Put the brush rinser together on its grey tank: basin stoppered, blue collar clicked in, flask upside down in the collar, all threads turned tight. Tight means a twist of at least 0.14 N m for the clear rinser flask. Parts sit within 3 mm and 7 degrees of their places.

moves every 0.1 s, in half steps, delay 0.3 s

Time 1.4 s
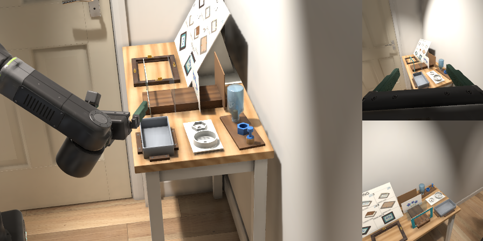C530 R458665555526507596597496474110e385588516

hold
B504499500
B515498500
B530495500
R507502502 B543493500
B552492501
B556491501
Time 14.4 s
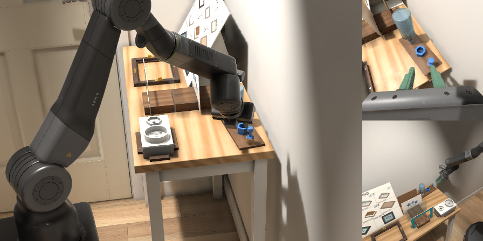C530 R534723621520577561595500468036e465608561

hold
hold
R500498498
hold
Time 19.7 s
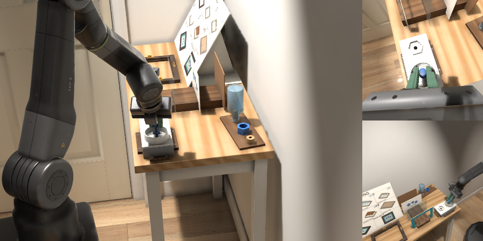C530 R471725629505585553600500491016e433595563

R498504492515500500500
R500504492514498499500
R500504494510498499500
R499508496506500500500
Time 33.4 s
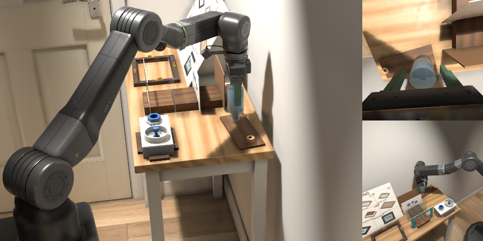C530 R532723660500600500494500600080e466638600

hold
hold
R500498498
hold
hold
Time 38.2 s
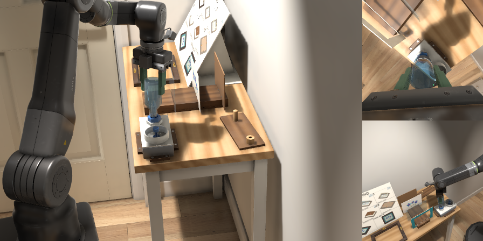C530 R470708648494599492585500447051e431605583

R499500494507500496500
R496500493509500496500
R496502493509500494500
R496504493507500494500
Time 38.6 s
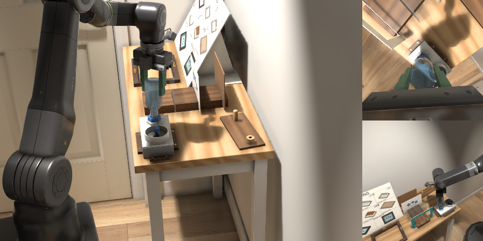C530 R470709648496600494584500446051e431604583

R496504493507500496500
R497504495
R497504497
R500504498
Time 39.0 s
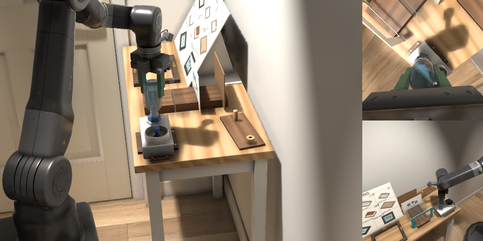C530 R469710647500600500584500446051e429602579

hold
hold
hold
R500498498500500500510
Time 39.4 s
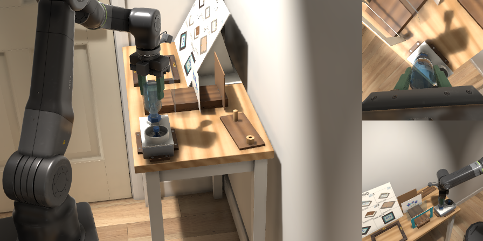C530 R469711647500600500584500446051e429602580

R500498498500500500504
hold
R500498500498500499500
R498498500498500499490
R498498500500500500493
R500500498
hold
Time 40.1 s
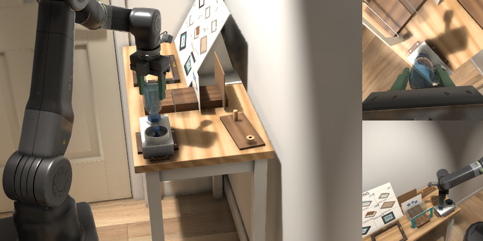C530 R469710647500600499584499446052e429603580

R500500498500526500496
R500500498500570500500
R500500498500598500500
R500500498501608498500
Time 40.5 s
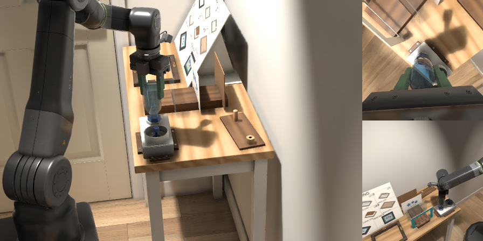C530 R469710647500600499583499444051e429603580

R500498498500610498500
R500498498500608498500
R500496498501608498500
R500494498501610498500
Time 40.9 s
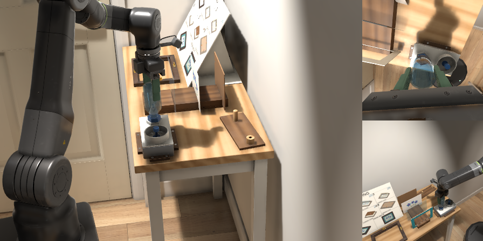C530 R469711647500600499524499403051e429603580

R500496498500610500500
R500496498500608500500
R500498498500608498500
R500498498500610498500
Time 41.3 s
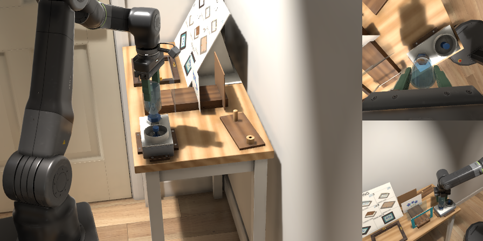C530 R469710647500600499444499417051e429602580

R500498498501610498500
R501498498502610500500
R500498498500608500500
R500498498500608500500
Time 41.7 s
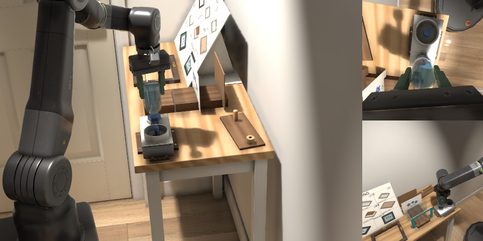C530 R469710647500600499401500486051e429602580

R500498498500610498500
R499498496500610498500
R500498498500608500500
R500498498500608500500
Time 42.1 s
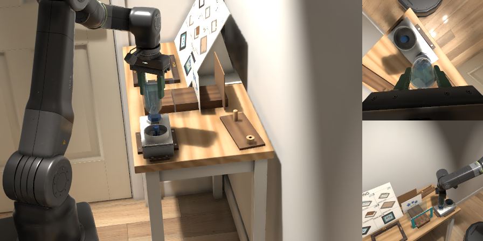C530 R469710647500600499423500564051e429602580

R500498498500610498500
R500498498500610498500
R499498496502610500500
R499498496502608500500
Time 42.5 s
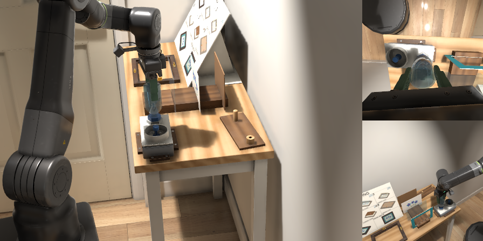C530 R469710647500600499496501600051e429603580

R500498498500608500500
R498500499500610498500
R500500498500610498500
R500500498500608500500
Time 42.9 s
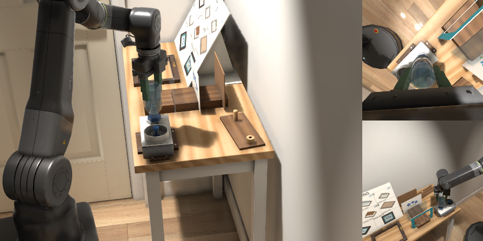C530 R469710647500600499571500570051e429602580

R500500498500584500510
R500500498500540500509
hold
hold
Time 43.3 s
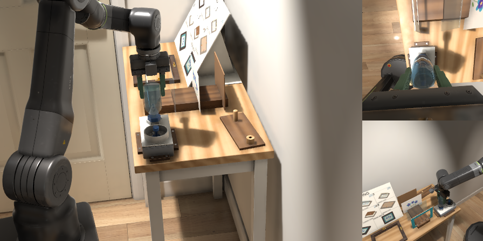C530 R469711647500600499600500497051e429603580

hold
hold
hold
hold
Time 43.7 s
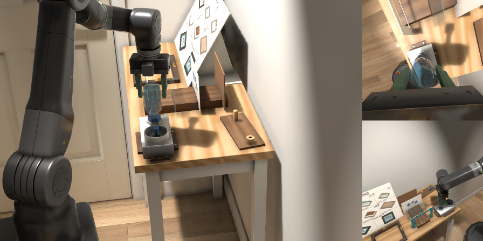C530 R469711647500600499599500487060e429603580

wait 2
R500500498500454500500
R500500498500408500500
R497500497500392500500
R499498496500392502500
R500498498500392502500
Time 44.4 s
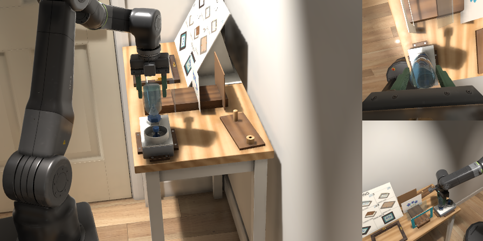C530 R469711647500600499598500521060e429603581

R500498500500392500500
R500498498500390500500
R500498498500390502500
R500498498500392502500
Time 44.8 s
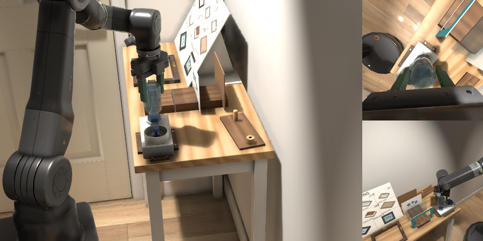C530 R469711647500600499550501587060e429603580

R500500498500392500500
R500500498500390500500
R500498498500390500500
R500498498498392500500
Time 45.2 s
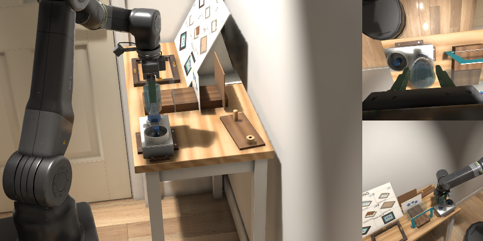C530 R469711647500600499469501595060e429603580

R499498496498392500500
R500498498500390502500
R500498498500390502500
R500498498500392500500
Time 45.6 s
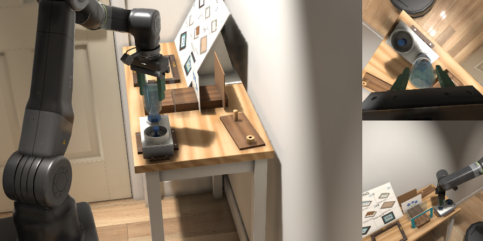C530 R469711647500600499409501541060e429603580

R500500498500392500500
R500498498500390502500
R500498498500390502500
R500498498500392500500
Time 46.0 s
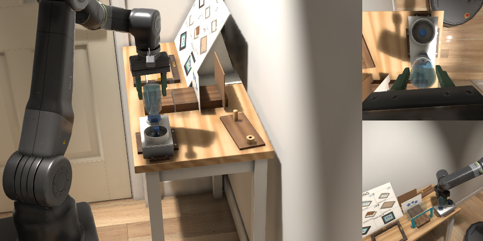C530 R469711647500600499408500460060e429603580

R500498498500392500500
R500500498500390500500
R499500496500390500500
R499498496500392500500
